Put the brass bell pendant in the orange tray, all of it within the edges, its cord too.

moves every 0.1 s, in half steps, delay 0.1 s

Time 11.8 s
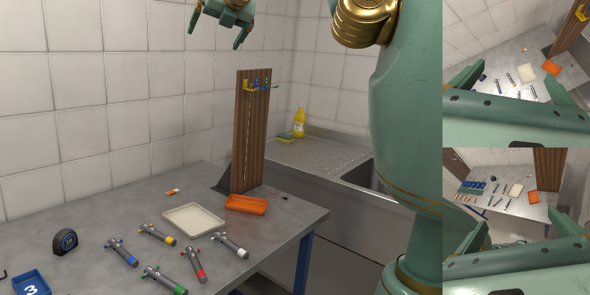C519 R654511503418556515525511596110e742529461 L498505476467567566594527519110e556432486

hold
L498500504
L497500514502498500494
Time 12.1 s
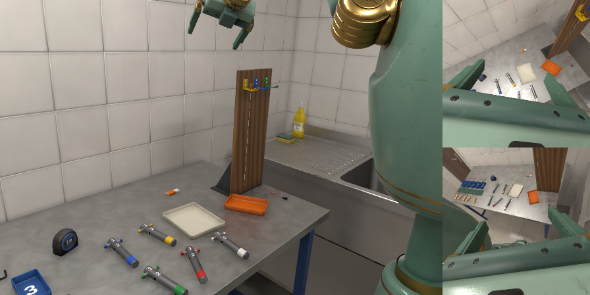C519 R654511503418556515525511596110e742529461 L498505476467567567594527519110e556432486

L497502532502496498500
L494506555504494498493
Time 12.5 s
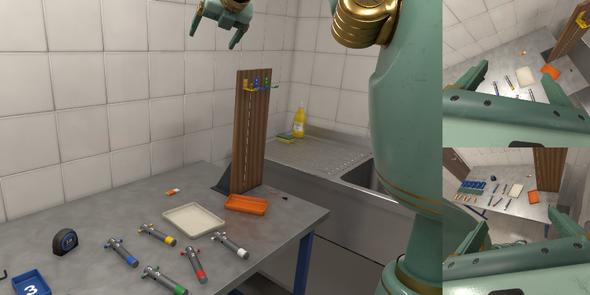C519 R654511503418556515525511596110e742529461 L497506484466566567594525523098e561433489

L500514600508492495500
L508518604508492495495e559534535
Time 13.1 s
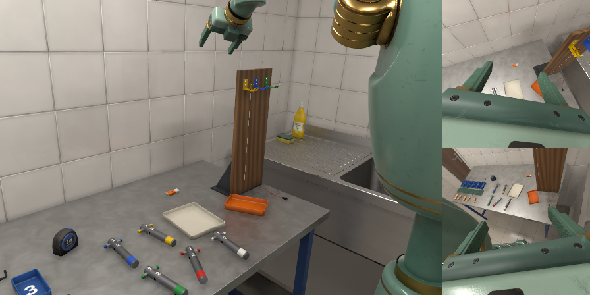C519 R654511503418556515525511596110e742529461 L500512514464564568593519531083e578442498

L551532588508492495500
R500498498 L559534583508492495495
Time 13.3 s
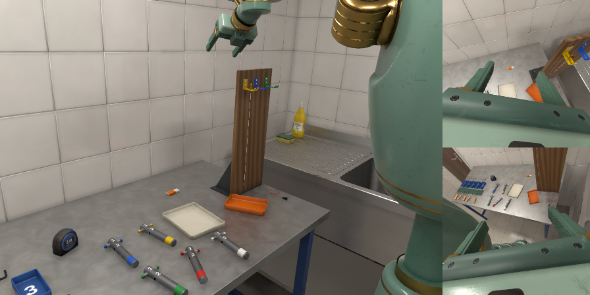C519 R654512503418556515525511596110e742529461 L505516526462563568592516536078e586446500

L565536577508492495500
L568536571508492495493
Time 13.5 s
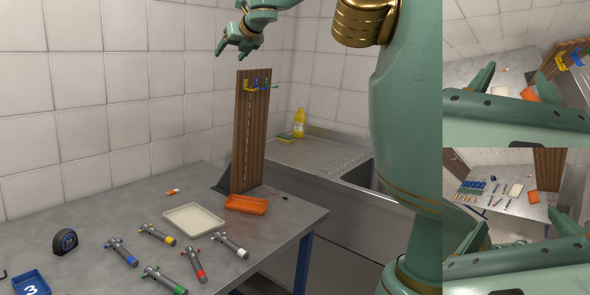C519 R654511503418556515525511596110e742529461 L512520534461562568591514539073e594451501

L574538566507492493500e565528487
L577538562507490493493e550506478
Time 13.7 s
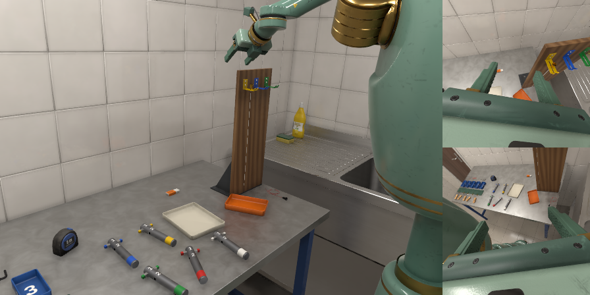C519 R654511503418556515525511596110e742529461 L517523540460561569590512541066e602455500

L579538556507490493500e536490475
L582536551507490493493e520478476
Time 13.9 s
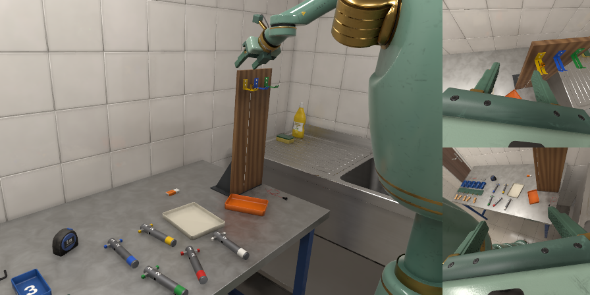C519 R654511503418556515525511596110e742529461 L527529548459560569588508546059e607457498

L578534544507490493500e508476481
L567528533507490493500e503484488
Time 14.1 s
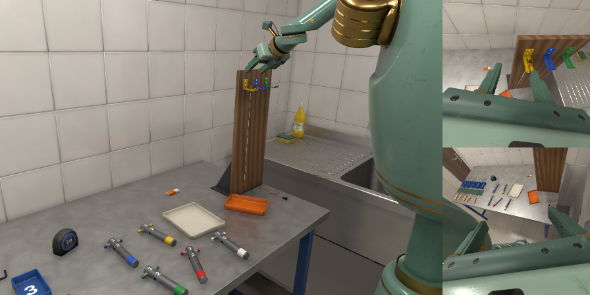C519 R654511503418556515525511596110e742529461 L536533554457559569587505549052e610455496

L548522522505492494500e502492494
L531514515504494496500e500494498
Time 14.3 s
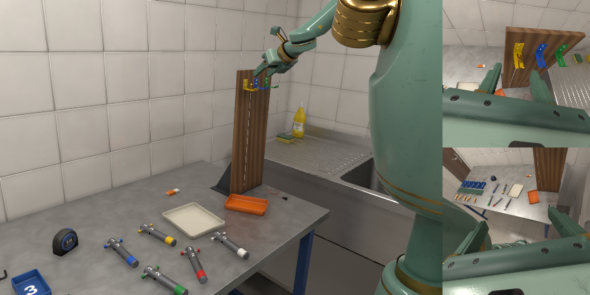C519 R654511503418556515525511596110e742529461 L542536557456558569585502553052e610453494

L517506507e498496498
L506502502502500500497
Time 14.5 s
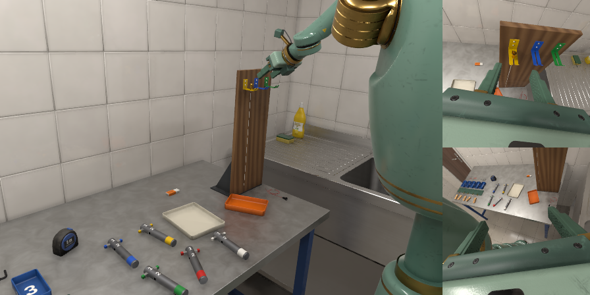C519 R654511503418556515525511596110e742529461 L545537558455557569584500554052e611453494

hold
L500498498500500500500
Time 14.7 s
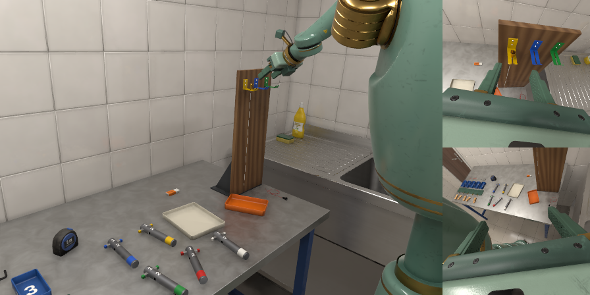C519 R654511503418556515525511596110e742529461 L545537559455557569584500554052e611453494

hold
hold
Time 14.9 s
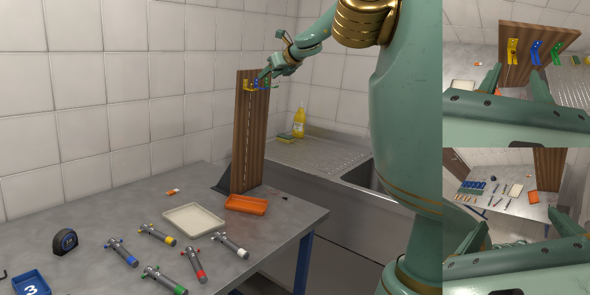C519 R654511503418556515525511596110e742529461 L545537558455557569584500555052e611453494

hold
L498500500
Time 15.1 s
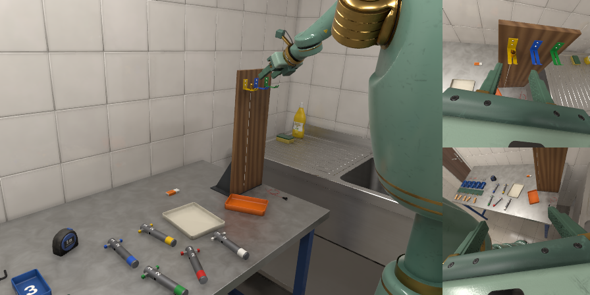C519 R654511503418556515525511596110e742529461 L546537558455557569584500555049e611453494

hold
hold
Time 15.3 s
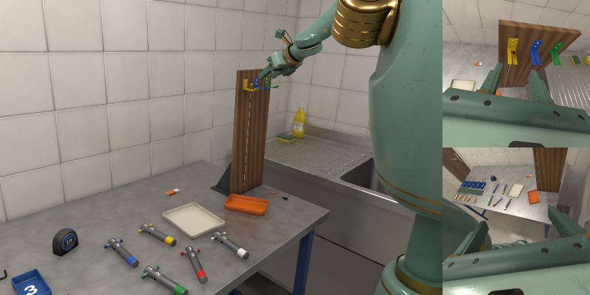C519 R654511503418556515525511596110e742529461 L545537558455557569584500555049e611453494

hold
L494502504
L487508513500500500493
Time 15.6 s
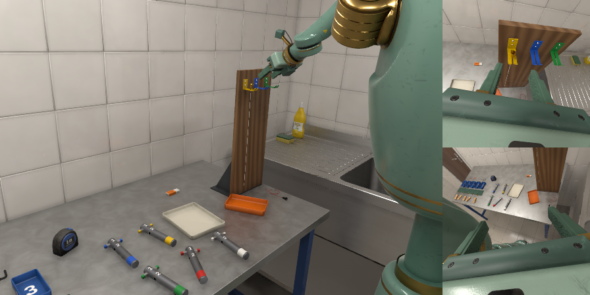C519 R654511503418556515525511596110e742529461 L545537559455557569584500554049e611453494

L474518528
L463524539500500500494
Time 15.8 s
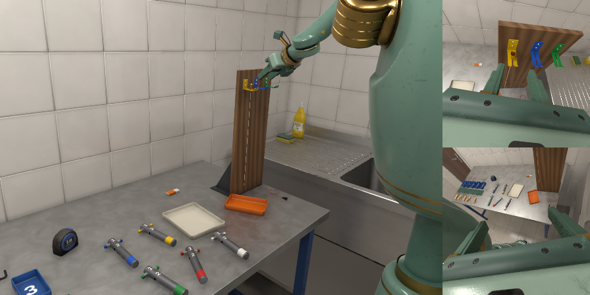C519 R654511503418556515525511596110e742529461 L544538561455557569584500554042e609454495

L459528543
L463526541500500498493
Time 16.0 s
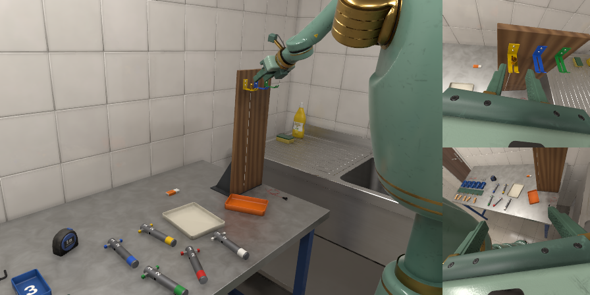C519 R654511503418556515525511596110e742529461 L541540564455557569584500554036e606456499

L473520532
L480516522500500500495
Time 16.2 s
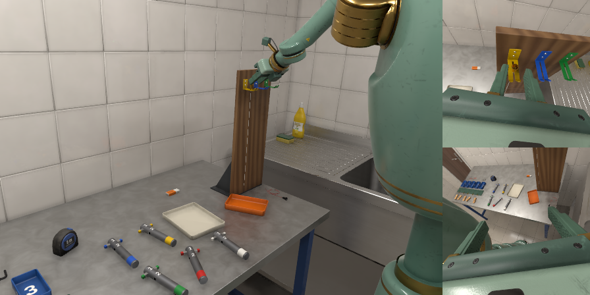C519 R654511504418556515525511596110e742529461 L537544569456558568584500555029e601459502

L487514515
L491510513
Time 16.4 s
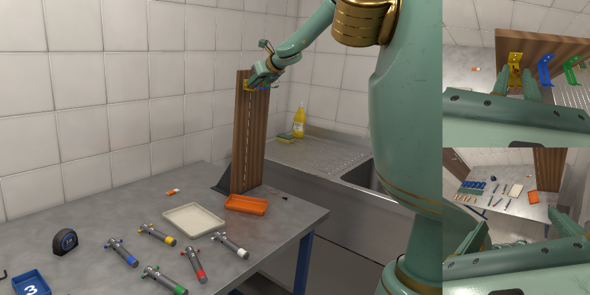C519 R654511503418556515525511596110e742529461 L534546572456558568584500555024e598461504

L495506508
hold
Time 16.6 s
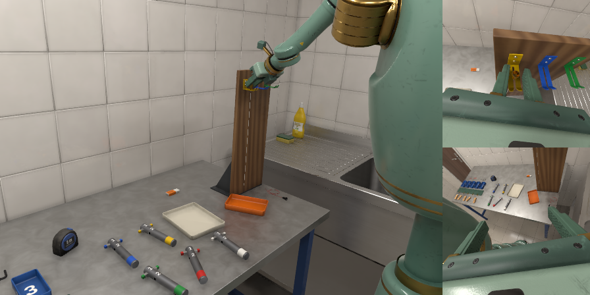C519 R654511503418556515525511596110e742529461 L533547573456558568584500555024e597463505

hold
L500498496502500500497
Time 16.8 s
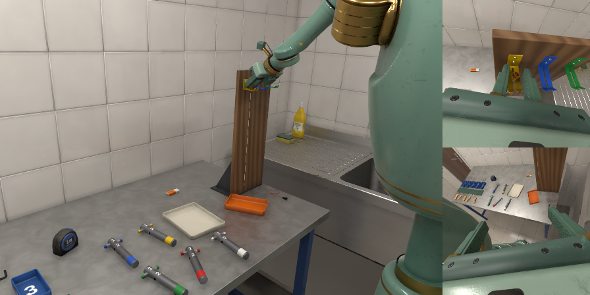C519 R654511503418556515525511596110e742529461 L533547574456558568584500554024e597463506

hold
hold
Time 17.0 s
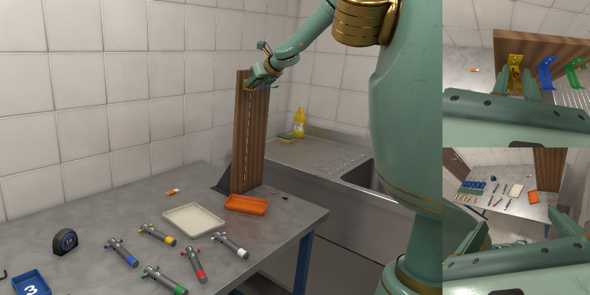C519 R654511503418556515525511596110e742529461 L533547573456557569584499554021e597463506

hold
L500500500500500500497
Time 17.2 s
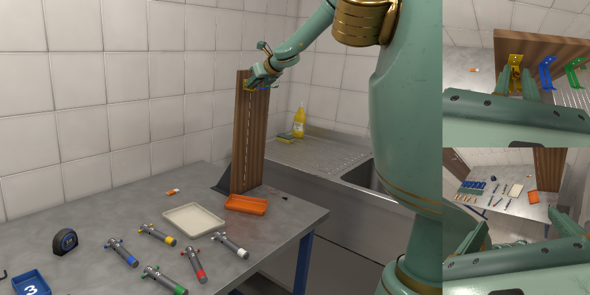C519 R654511503418556515525511596110e742529461 L533547573456557569584499554021e597463506

hold
L500498500500500500496
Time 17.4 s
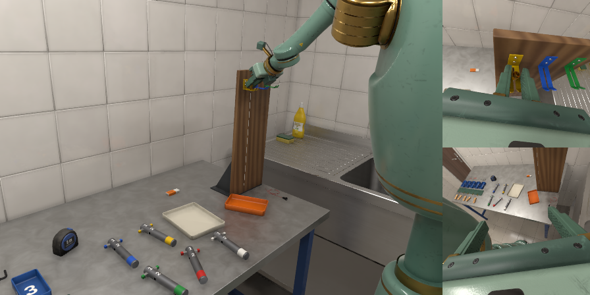C519 R654511503418556515525511596110e742529461 L533547573456557569584499554018e597463506

hold
L500498498500500500497
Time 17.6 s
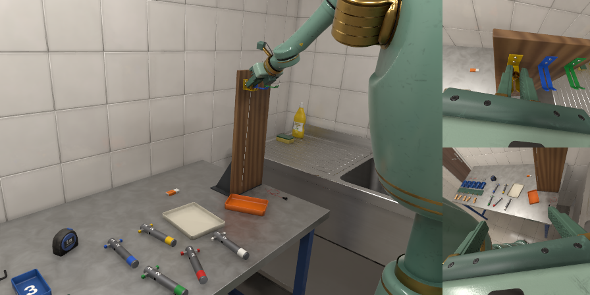C519 R654511503418556515525511596110e742529461 L533547574456557569584499554014e597463506

hold
L500500498500500500493
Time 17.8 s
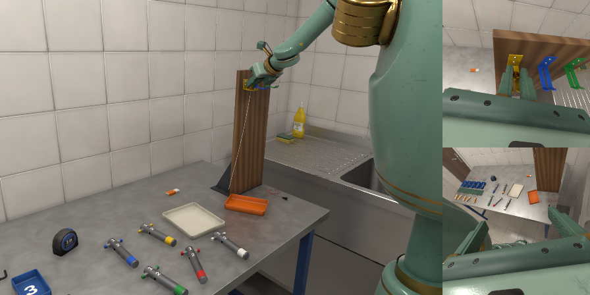C519 R654511503418556515525511596110e742529461 L533547573456557569584499554013e597463506

L500500498500500500493
L500500498500500500494
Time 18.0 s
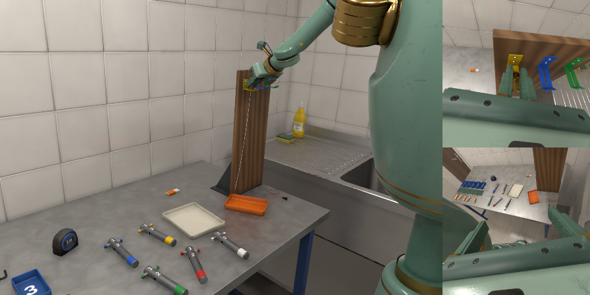C519 R654511503418556515525511596110e742529461 L533547573456557569584499554013e597463506

hold
hold
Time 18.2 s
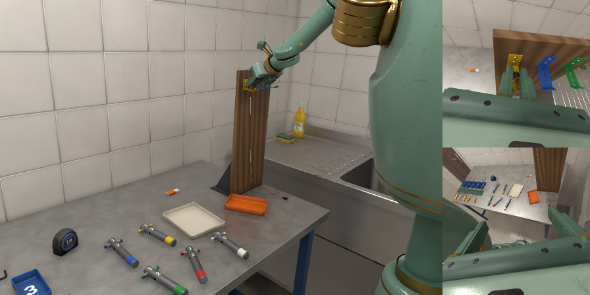C519 R654511503418556515525511596110e742529461 L533547573456557569584499554013e597463506

hold
hold
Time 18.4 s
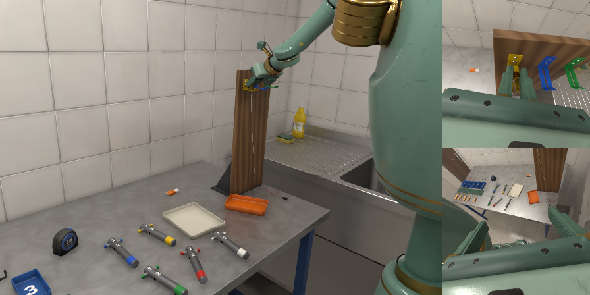C519 R654511503418556515525511596110e742529461 L533547573456557569584499554013e597463506

L498496500
L498490500
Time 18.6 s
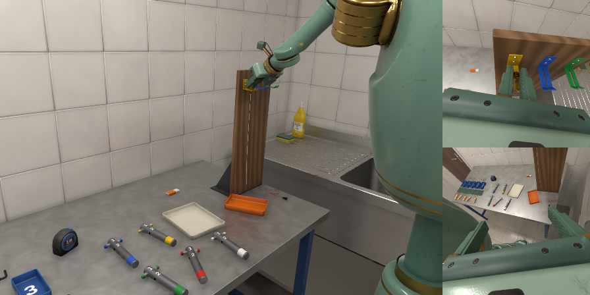C519 R654511503418556515525511596110e742529461 L533547573456557569584499554013e597463506

L500482498
L504476496498500500500
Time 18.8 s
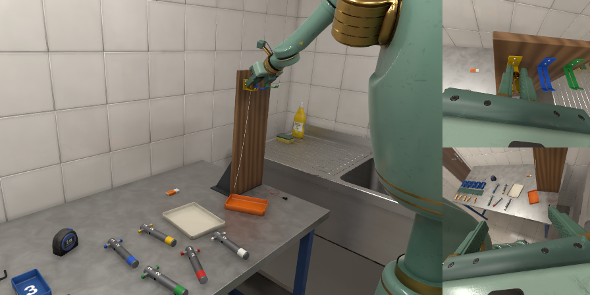C519 R654511503418556515525511596110e742529461 L533546574456557569584500554013e597463505

L513476487
L522480476
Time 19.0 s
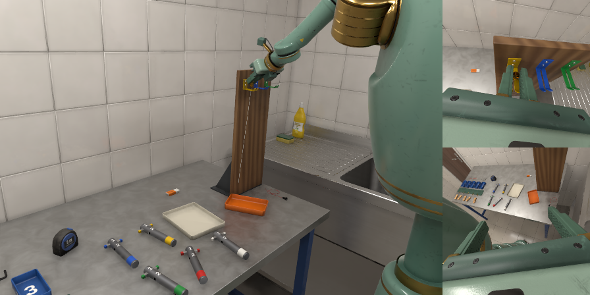C519 R654511503418556515525511596110e742529461 L534543573456558568584500554013e597460504

L529490467
L529500460
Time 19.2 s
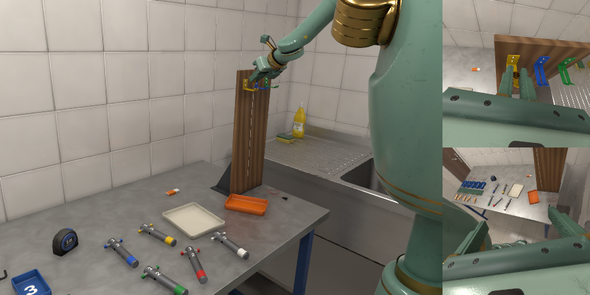C519 R654511503418556515525511596110e742529461 L536541570456558568584500554013e599458503

L516508453
L500514450498500498500
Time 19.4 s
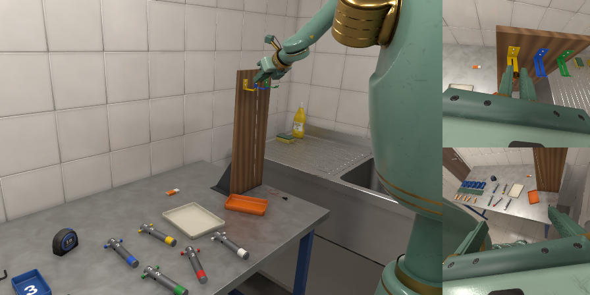C519 R654511503418556515525511596110e742529461 L539542565456558568584500554013e603457501

L488518453496500498500
L483518459
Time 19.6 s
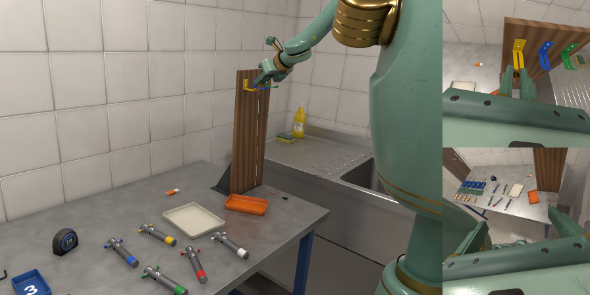C519 R654511503418556515525511596110e742529461 L539543561456558568584500554013e604457500

L485516467498500498500
L490512473
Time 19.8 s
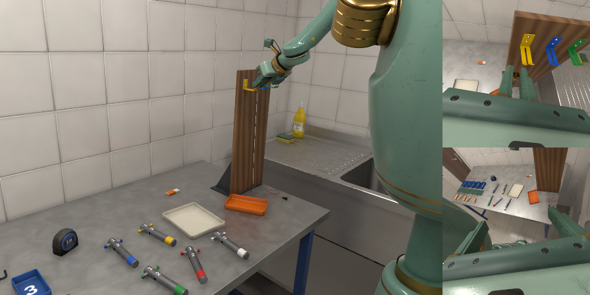C519 R654511503418556515525511596110e742529461 L537545556456560567584501554013e603457500

L493508483
L495504488498500500500
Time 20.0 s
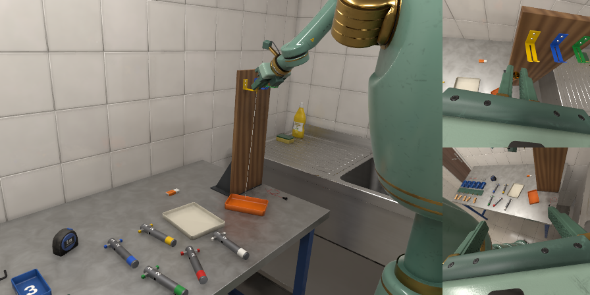C519 R654511503418556515525511596110e742529461 L536547554457560567584500554013e602457501

L498502494
L498500498
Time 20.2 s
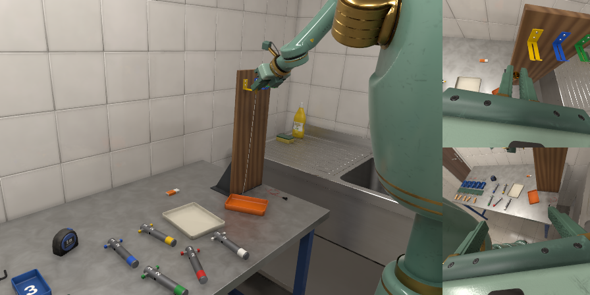C519 R654511503418556515525511596110e742529461 L536547553457561567584501554013e601457501

hold
hold
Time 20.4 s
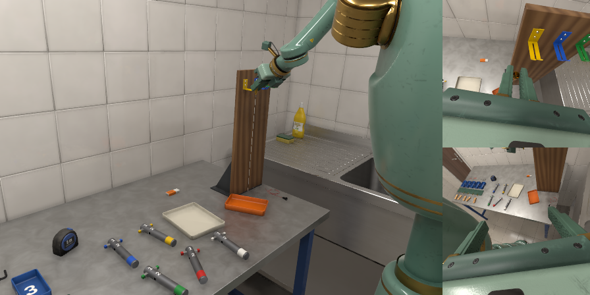C519 R654511503418556515525511596110e742529461 L535547553457561567584501554013e601457501

hold
hold
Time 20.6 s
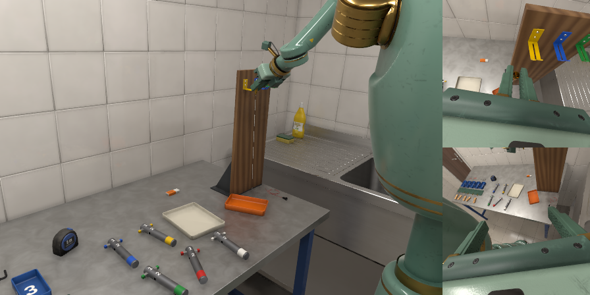C519 R654511503418556515525511596110e742529461 L535547553457561567584501554013e601457501

hold
hold
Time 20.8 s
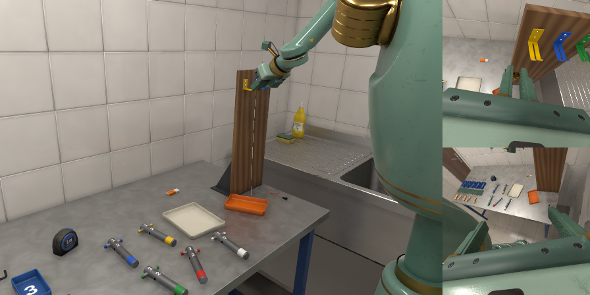C519 R654511503418556515525511596110e742529461 L535547553457561567584501554013e601457501

hold
hold
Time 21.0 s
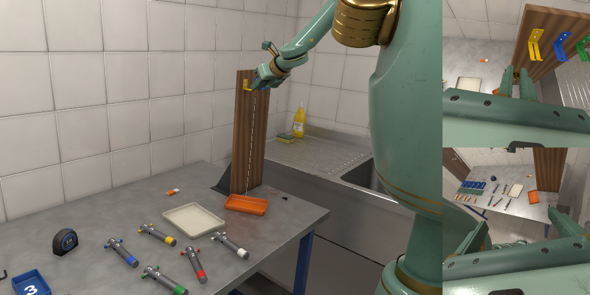C519 R654511503418556515525511596110e742529461 L535547553457561567584501554013e601457501

hold
hold
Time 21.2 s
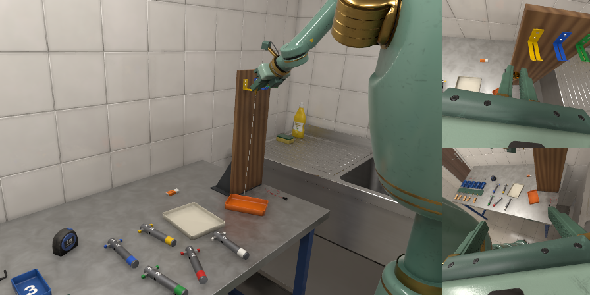C519 R654511503418556515525511596110e742529461 L535547553457561567584501554013e601457501

R500502498 L500500498
R500508498e512498497 L500508498e502510500
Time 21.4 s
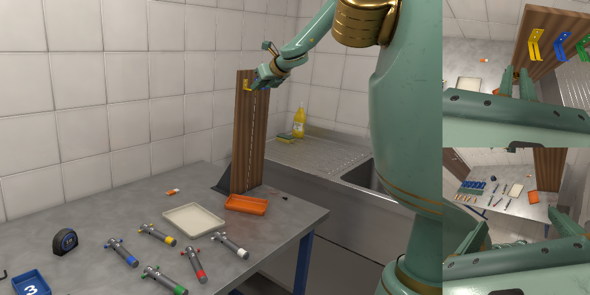C519 R654511503418556515525511596110e742529461 L535547553457561567584501554013e601457501

R500520500e520500496 L500522498e504526500
R502534500e522512496 L500536500e506540500
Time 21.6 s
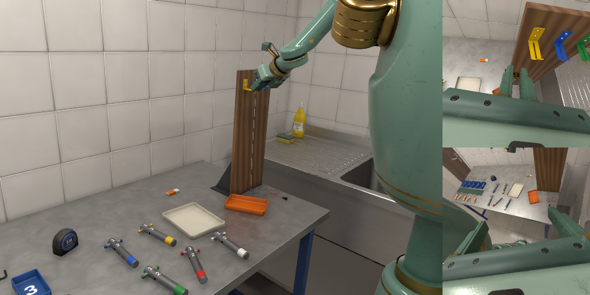C519 R654513503418556515525511596110e743529461 L535549553457561567584501554013e601458501

R502546500e520524494 L500546500e506550502
R500556500e517532491 L500554500e506560505
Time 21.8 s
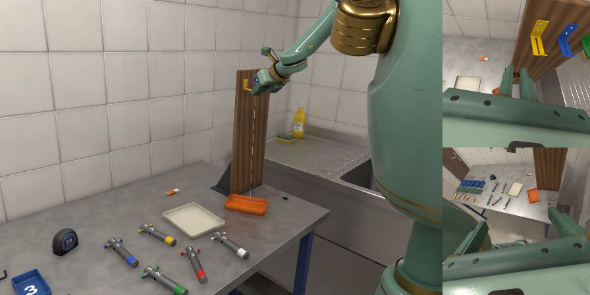C519 R654517503418556515525511596110e745530460 L535553553457561567584501554013e602462502

R500550500e513532493 L500550500e506554503
R500546498e510532497 L500546500e504548502
